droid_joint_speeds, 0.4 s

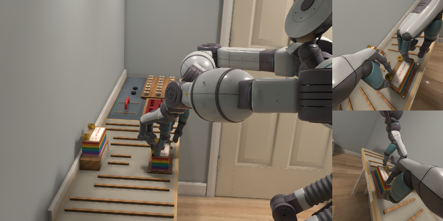R joints 118 38 -87 123 53 -47 43, 643 118 68, 13 25 -96, 55 78 28, 17, tips 22 32 153, 23 84 155, 9 54 93. L joints -18 117 47 120 87 -37 23, 694 232 79, 0 -3 -100, -82 57 -2, 7, tips 8 -38 153, 36 -77 154, 8 -55 97. Torso joints 284. Base. Camera 616 1489 681, 3 -94 -35, -100 -5 4

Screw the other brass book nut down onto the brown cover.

[0.00, 0.00, 0.00, 0.00, 0.00, 0.00, 0.00, 0.87, 0.000, 0.000, 0.000, 0.000, 0.000, 0.000, 0.000, 0.000, 0.000, 0.00, 0.00, 0.00, 0.00, 0.00, 0.00, 0.00, 0.98, 0.018, -0.029, -0.005, -0.015, 0.027, -0.005, 0.000, 0.000, 0.000, 0.000, 0.000, 0.000, 0.000]
